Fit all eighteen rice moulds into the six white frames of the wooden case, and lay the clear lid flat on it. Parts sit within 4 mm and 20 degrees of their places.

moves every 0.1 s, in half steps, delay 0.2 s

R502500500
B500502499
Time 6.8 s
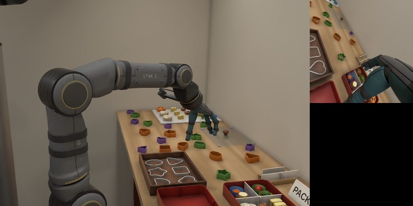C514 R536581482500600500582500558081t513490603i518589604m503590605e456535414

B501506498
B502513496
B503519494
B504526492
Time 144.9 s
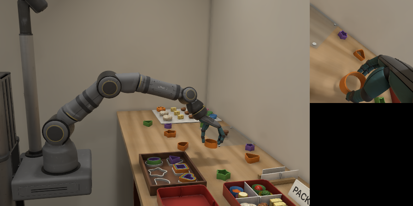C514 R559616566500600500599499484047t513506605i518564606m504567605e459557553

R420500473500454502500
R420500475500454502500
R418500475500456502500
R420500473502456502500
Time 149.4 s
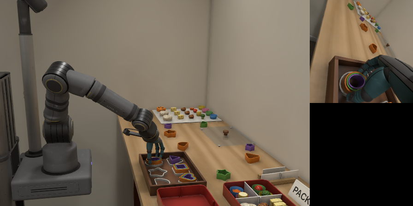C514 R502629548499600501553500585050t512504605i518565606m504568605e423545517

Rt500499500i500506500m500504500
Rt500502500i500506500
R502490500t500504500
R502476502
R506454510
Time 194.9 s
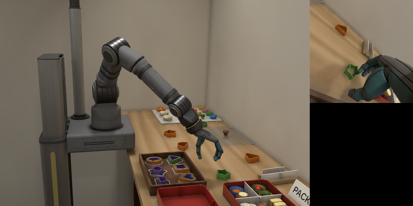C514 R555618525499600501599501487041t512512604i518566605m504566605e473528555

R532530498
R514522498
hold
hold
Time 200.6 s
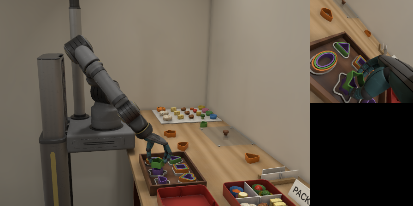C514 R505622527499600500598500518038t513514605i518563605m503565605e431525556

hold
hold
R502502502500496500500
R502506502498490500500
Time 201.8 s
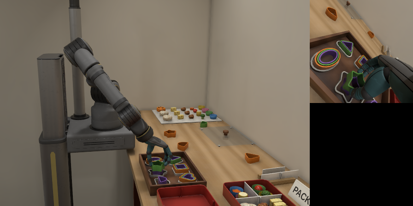C514 R505625527500600499597500523037t511514604i518563605m503565605e432527553

R502514500
R502512500
R502512500t502507499i499496500
R502510502
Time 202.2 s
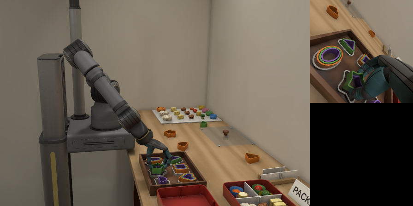C514 R505627527500600499597501523037t511514604i518563605m503565605e432529552

R502508502
hold
hold
hold
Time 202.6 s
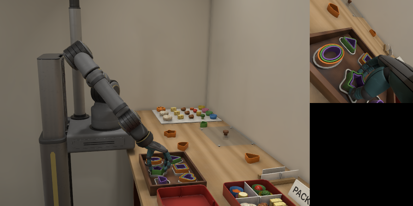C514 R505629527500600499597500523038t513514604i518563606m503565605e432530550

R502500500t500503500i500498500m500499500
Rt500500501i500499500m500499500
Rt500499500i500501500m500501500
Rt500499500i500502500m500502500
Rt500498500i500503500m500503500
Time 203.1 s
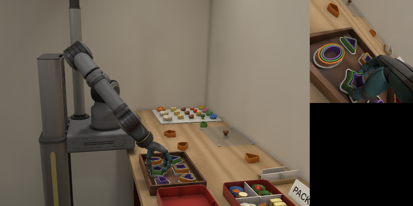C514 R505629527500600499597500523039t513513605i518563606m503565605e432530550

Rt500497500i500503500m500503500
Ri500503500m500503500
Ri500503500m500501500
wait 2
R502492500
R502480500
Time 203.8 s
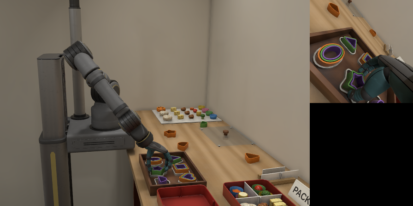C514 R505629527500600499597501523047t512509605i518569606m503569605e432530550

R508462502
R518446504500502502500
R546440511500504502500
R580448521500506500500
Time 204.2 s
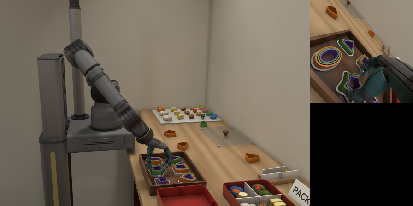C514 R506623527499600499597501523047t512509605i518569606m503569605e432526554

R606466535500508500500
R615482547500508500500
R617494553500508500500
R619498553500510498500
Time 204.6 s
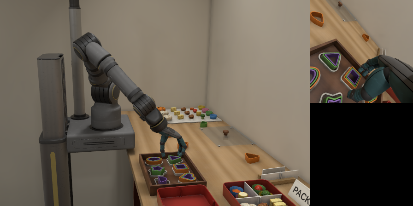C514 R520616532499600499598501519047t512509605i518569606m503569605e440523556

R621500549500510498500
R621500547500510498500
R621500547500508498500
R621500547500508498500
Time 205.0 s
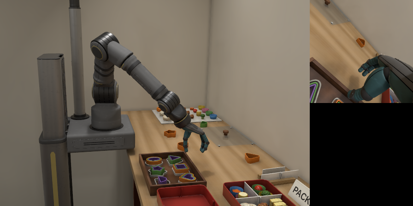C514 R542616541499600500599501513047t512509605i518569606m503569605e456522556

R621500547500508498500
R621500547500510500500
R621500549498510500500
R621498547498508500500
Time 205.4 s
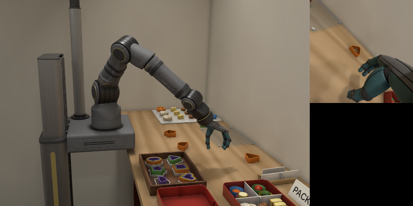C514 R564616549499600500600501508047t512509605i518569606m503569605e474525560

R621502547498508498500
R621508545500508498500
R609518543500508498500
R588530533500506498500
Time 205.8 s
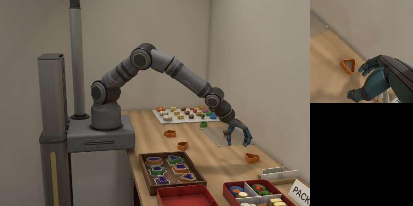C514 R587616557499600500600501502047t512509605i518569606m503569605e491532569

R558536523
R532536510498504500500
R514526504
hold
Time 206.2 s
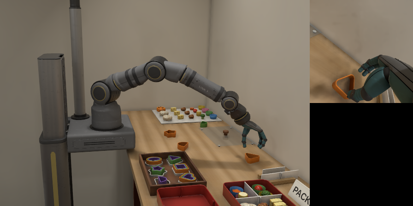C514 R602621563500600500600500499047t512509605i518569606m503569605e504545575

hold
hold
hold
hold
R498500500
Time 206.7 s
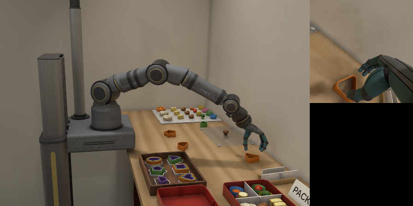C514 R603624564499600500600500498047t512509605i518569606m503569605e506548576

hold
R498500498
hold
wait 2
R500508500t500497500i500503500m501503500
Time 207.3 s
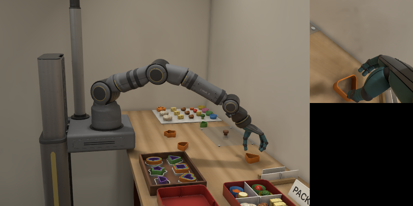C514 R603624563499600500600500498047t512509605i518569606m503569605e506548576

R500518500t500493500i500508500m501508500
R500530502
R500534500
R500532500
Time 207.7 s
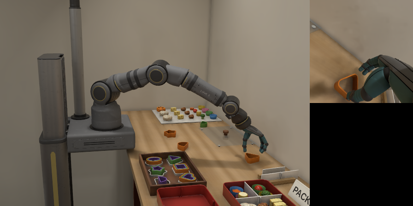C514 R603626563499600500600501498056t512505605i518574606m504574605e506549576

R500524500
R500512500502500498500
hold
hold
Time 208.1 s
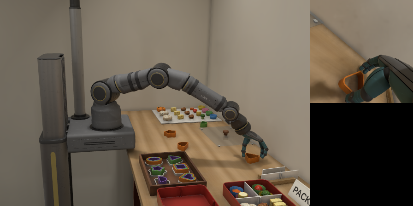C514 R603632563499600500600501498062t512503605i518577606m504577605e507552576

hold
Rt500503500i500496500m500495500
hold
Rt500503500m500495500
Rt500503500i500496500m500495500
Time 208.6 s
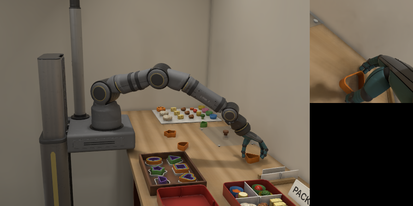C514 R603632563500600500600500498060t512503605i518576606m504576605e507552575

Rt500503500m500495500
Rt500503500i500496500m500495500
Rt500498500i500496500m499500500
Ri500496500
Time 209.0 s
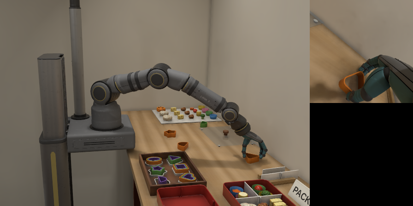C514 R603632563500600500600500498051t513506605i518571606m504569605e507552575

Ri500499500m500501500
Rt500505500i500499500m500498500
Rt500507500i500497500m500497500
hold
R500494500i500495500m500497500
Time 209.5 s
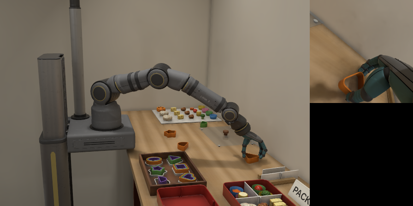C514 R603632563500600500600500498049t512506605i518568606m503568605e507552575

R500482500t501506499i499495499
R498462500t501506500
R496440500500502500500
R486426498498510500500
R466424496500522502500
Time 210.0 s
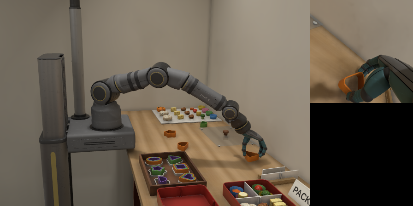C514 R603629563500600501600500498048t513506604i518567605m503567606e506550575

R448440491500534502500
R438462489500540500500
R436484489500542500500t499507500
R436494487500544500500
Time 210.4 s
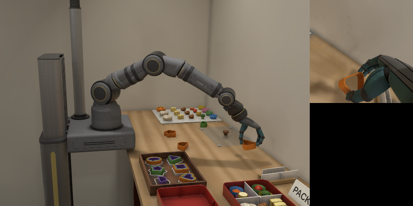C514 R598616563500600500599500486048t513506605i517567605m503567606e501538580

R436500487500544502500
R436500487500544502500
R436500489500544502500
R436500487498544502500
